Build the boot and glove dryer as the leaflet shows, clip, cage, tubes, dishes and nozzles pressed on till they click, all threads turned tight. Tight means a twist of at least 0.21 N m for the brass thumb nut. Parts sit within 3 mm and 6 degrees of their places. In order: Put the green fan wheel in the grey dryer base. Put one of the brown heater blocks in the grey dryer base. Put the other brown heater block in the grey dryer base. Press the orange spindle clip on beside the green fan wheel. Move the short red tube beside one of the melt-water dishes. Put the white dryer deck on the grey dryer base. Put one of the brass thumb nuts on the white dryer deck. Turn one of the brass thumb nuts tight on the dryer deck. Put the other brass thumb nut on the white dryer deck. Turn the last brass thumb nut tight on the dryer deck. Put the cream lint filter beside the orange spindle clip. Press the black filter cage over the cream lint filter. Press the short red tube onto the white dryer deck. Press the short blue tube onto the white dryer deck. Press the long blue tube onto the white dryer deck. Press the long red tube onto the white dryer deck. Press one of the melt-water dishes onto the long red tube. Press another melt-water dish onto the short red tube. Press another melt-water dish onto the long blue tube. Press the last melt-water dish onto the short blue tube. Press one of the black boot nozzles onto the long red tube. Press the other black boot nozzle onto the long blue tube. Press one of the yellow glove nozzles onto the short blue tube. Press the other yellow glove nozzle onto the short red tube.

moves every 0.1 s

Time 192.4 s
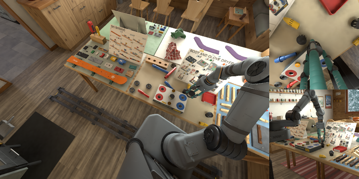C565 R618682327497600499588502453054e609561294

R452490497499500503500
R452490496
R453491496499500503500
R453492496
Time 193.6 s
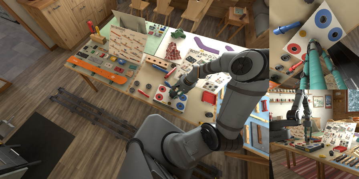C565 R581678324492600497588506453054e589554294

R504505499
R503504499
R501503500
R500506500
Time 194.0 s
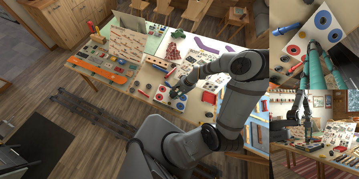C565 R582680324492600497588506453054e589555295

R500510500
R500511500
R500510500
R500507501
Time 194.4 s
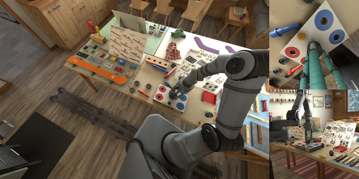C565 R583684324492600497588505453054e589558298

R500504500
R498502499
R496501498
R496501499500500498500
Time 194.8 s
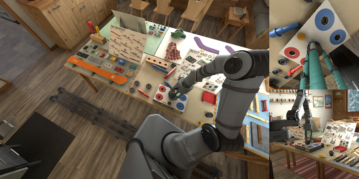C565 R582685323492600497588506453054e588559298

R498500500501500496500
R498500499501499495500
R499500499501500496500
hold
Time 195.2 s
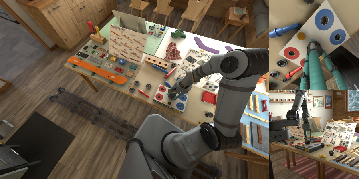C565 R581685323499600499588500453054e585558299

R500501500500500499500
hold
hold
hold
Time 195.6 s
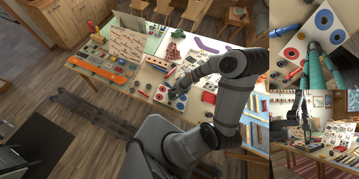C565 R581686323500600499588500453054e584558299

R501505501
R501509501
R500510500
R500509499
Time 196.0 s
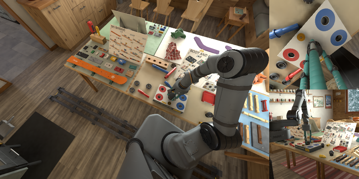C565 R582688323500600499588500453054e584559301

R500509500
R500508500
R500503500
R500498500
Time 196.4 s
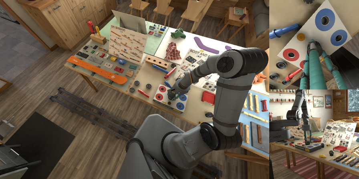C565 R582688324500600499588500453054e584559301

R500497500
hold
hold
R500499500
R500500500500500500511
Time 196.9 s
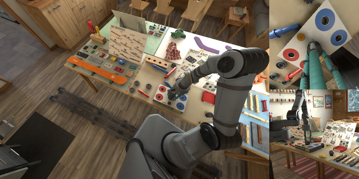C565 R582688323500600499588500453054e584559301

R500501500
hold
hold
R500498499
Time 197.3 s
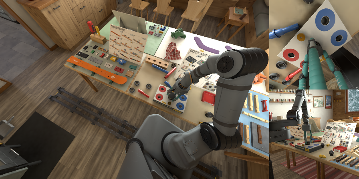C565 R582688323500600499588500453065e584559301

R500489499
R500477500
R497467500500498500500
R493464501500494500489
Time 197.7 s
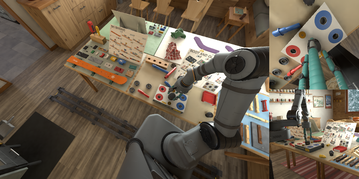C565 R581679323500600500589500454065e584553294

R482477503499486500500
R471494505499478500500
R465507508499473500500
R463512508500472500500
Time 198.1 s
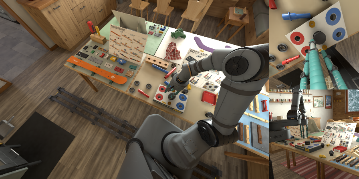C565 R570674325500600499599500483054e578551294

R463514506500472500500e476512513
R463514506500471501500
R464514506500472501500
R463514507500472501500
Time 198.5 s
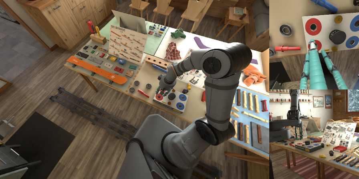C565 R554680328500600499596500527054e566556300

R462514508501471501500
R463514507501472500500
R464514506500472500500
R465514507500473501500
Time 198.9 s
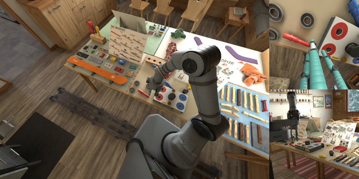C565 R537687331501600499575500566054e553562306

R471511506501478501500
R480507503501484501500
R490504501500492501500
R497501501
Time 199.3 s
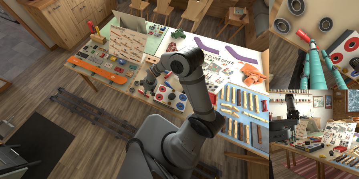C565 R528691333500600499557501582054e546566309

R500500500500500500500
hold
hold
R502509499
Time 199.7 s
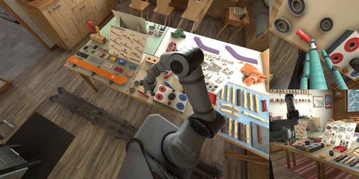C565 R528691332500600499556501583054e546566309

R503518499500499500500
R502523500
R501524500
R500521500
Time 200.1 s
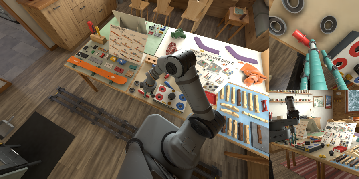C565 R529700332500600499556501583054e544573312

R500516500501500500460
R500508500
R500502500
R500500500500500500500
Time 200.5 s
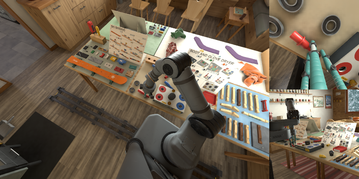C565 R529704332500600499556500583041e543576314

hold
hold
hold
hold
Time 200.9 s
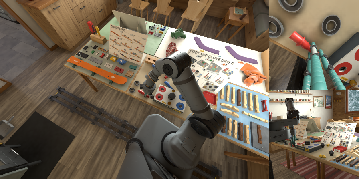C565 R529704332500600499556500583030e543576314

hold
hold
R501498499500499499500
R504488498500497492500
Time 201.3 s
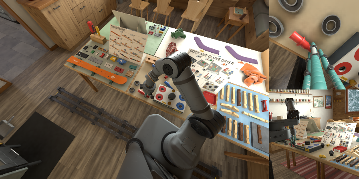C565 R529704332501600499555500583029e543576313

R509478497500494485500
R513474496500491478500
R516473496500490473500
R517473497499490470500
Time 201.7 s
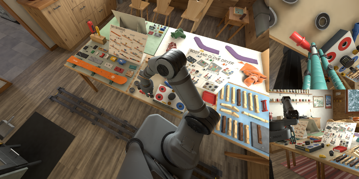C565 R534693330529596501542486590029e533571310

R516473497498490470500
R516474496497490470500
R516474496496490470500
R516474496494491470500
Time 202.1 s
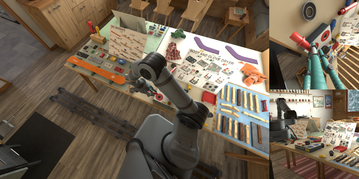C565 R542682329567574504520477595029e516575309

R516474495494493470500
R516474495493493470500
R515475495492494470500
R515477495492495470500
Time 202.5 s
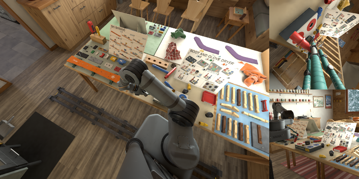C565 R549670327592540505501484599029e500586311

R515481495491496470500
R514487495491498471500
R512495496492499474500
R508507497494499482500
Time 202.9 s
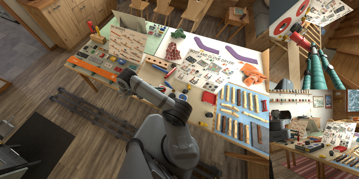C565 R555664325600499506494498600029e490607315

R504515498497499491500
R502511499
hold
hold
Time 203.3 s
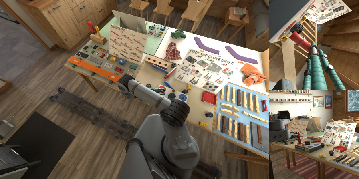C565 R556669325599491507493501600029e489617315

hold
R499505501500500499500
R499510502500500498500
R499508501500500498500
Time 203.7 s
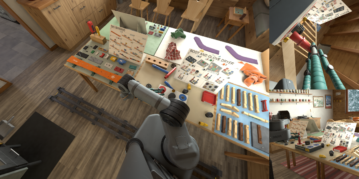C565 R555671325599489507494501600029e489620315

R500505501
R500504500
R500505500
R500504500
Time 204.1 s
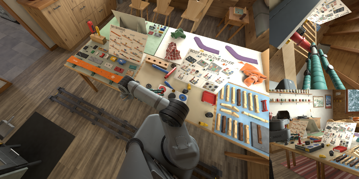C565 R555672325599488507493500600029e489623315

hold
hold
R501502501500500501500
R501501501500500500500
R502500501
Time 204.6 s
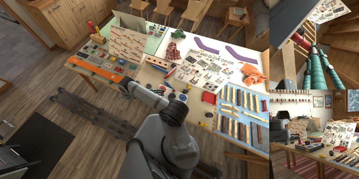C565 R555672325599488507493500600029e489623315

hold
hold
hold
R500501501
R499501501
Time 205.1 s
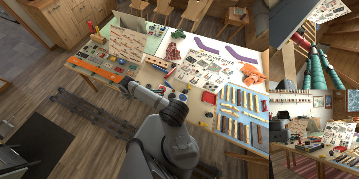C565 R556672325599488507493500600029e490623315

hold
R499500500
hold
R500501499500500500500
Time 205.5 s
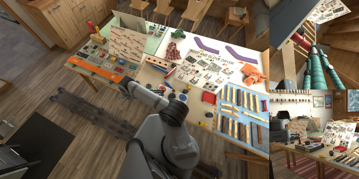C565 R555672325599488507493500600029e489623315

hold
R501501500
hold
R501502501
hold
R500503501
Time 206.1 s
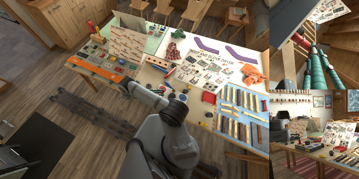C565 R556672325599487507493500600029e490623316

hold
hold
R501502501500500500500
R502501501
R503500500501500499500
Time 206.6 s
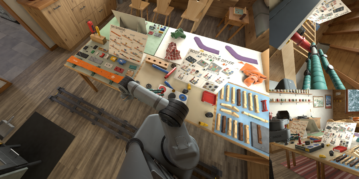C565 R556672325599487507493501600029e490624316

hold
R502500500
R500501502
hold
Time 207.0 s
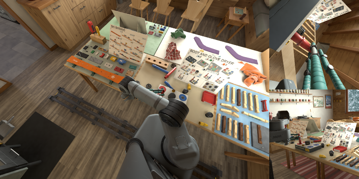C565 R556672325599485506494500600029e490624316

R499500502
R498500501
R498501500
R498501499
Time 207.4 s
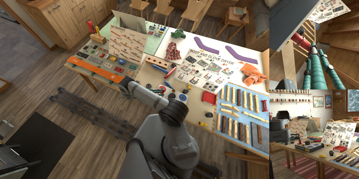C565 R556672326599485507493500600029e490625316

R499500498
hold
R501500499
R502500499
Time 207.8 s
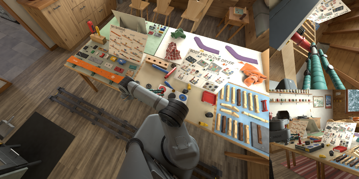C565 R556672325599486507493500600029e489624315

R502500499
R502501501
hold
R500500502
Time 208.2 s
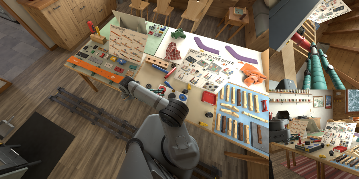C565 R556672325599486506494500600029e490624316

R500500503
R499501502
R498501501
R498501500
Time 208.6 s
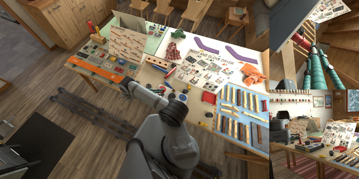C565 R556672326599485506494500600029e490625316

R499502499
R500503499
hold
hold
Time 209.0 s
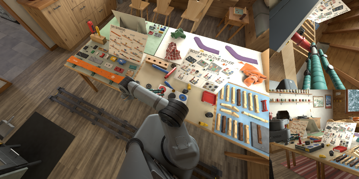C565 R556672326599485507493499600029e490625316

R500502500
R500501500
R501501499
R502501499
R502501500
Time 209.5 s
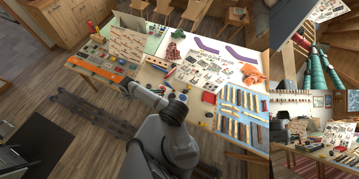C565 R556672325599485507493499600029e490624316

R501501501
R500501502
hold
R499501502
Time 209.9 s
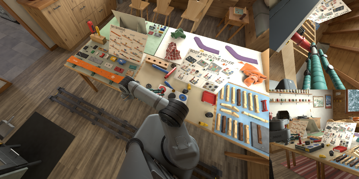C565 R556672326599485506494500600029e490624316

R498501502
R497501500
R497501499
R498501498
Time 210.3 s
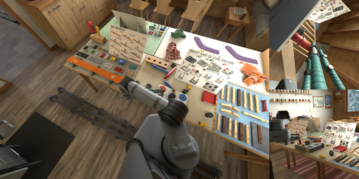C565 R555672326599485507493500600029e489625316

R499501498
R501500498
R502500498
R503501499
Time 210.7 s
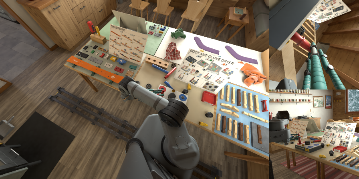C565 R556672325599486507493500600029e489624315

R503501500
R503501502
R502501503
R501501503
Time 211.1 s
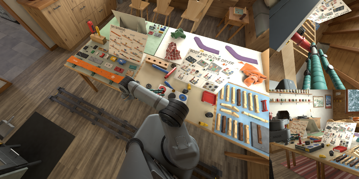C565 R556672325599486506494500600029e490624316

R499501503
R498501503
R498501503
R497501501
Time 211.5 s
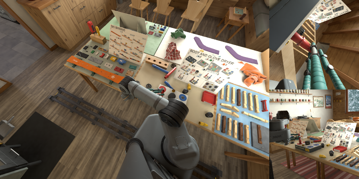C565 R556672326599485506494500600029e490625316

R496501500
R497501499
R498501498
R500501497
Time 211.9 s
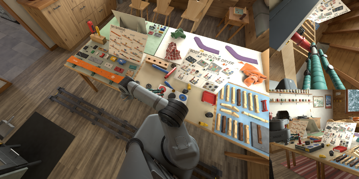C565 R555672325599485507493500600029e489625315

R501501497
R502501499
R502502502
hold
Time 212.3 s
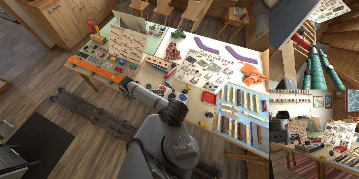C565 R556672325599486506494500600029e489624316

R501503502
hold
hold
R501499502500499502500
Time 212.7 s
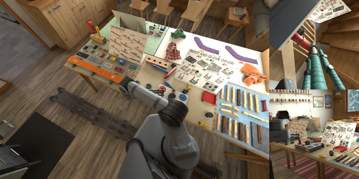C565 R556672325599485506494500600029e490625316

R500496501500499504500
R499496499500501505500
R498498499500501505500
R498500500
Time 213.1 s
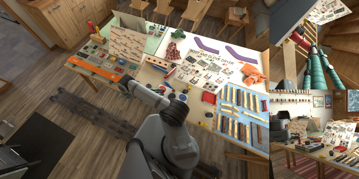C565 R555671325599492507493500600029e489618315

R499502500
R500504500
R500506500
hold
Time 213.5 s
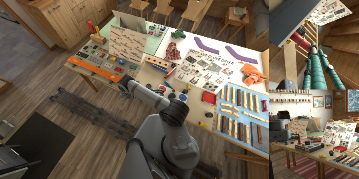C565 R555673325599492506493500600029e489620315

hold
R500500500
hold
R500501500
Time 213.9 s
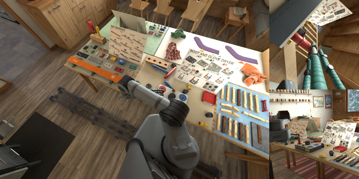C565 R555673325600493507493500600029e489620315

R500506500
R500510500
R500507500
hold
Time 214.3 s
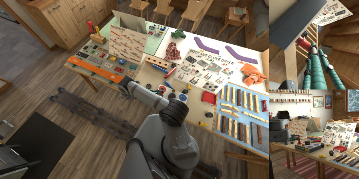C565 R555676325599492507493500600029e489623315

R500501500499500501500
hold
hold
hold
hold
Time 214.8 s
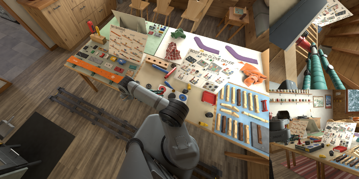C565 R555676325599492507493501600029e489623315

R499506500
R499511500
R499512500
R499509500
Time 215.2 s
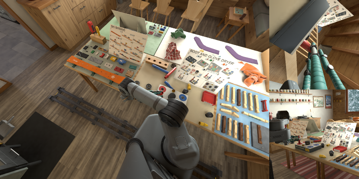C565 R555680325599491507493500600029e490627315

R500507500
R500507500
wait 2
R500503500
R500499500
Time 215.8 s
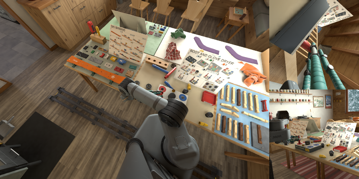C565 R555679325599491507493500600029e489627315

R500498500
hold
hold
R500499500
R500501500500500501519
